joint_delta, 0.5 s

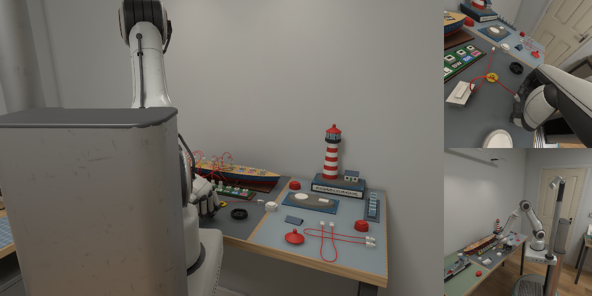R joints -20 25 129 -59 63 148, 450 -5 2, 14 -5 -99, -32 -95 0, 8, tips 24 45 154, 25 88 157, 8 61 105, -14 58 92, -30 55 84. Torso joints 554. Base. Camera -491 -192 534, 95 11 -29, 11 -99 -2

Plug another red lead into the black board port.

R500475503504520476497t500501500i500499500m500501501r499499501l501500501 B500500500
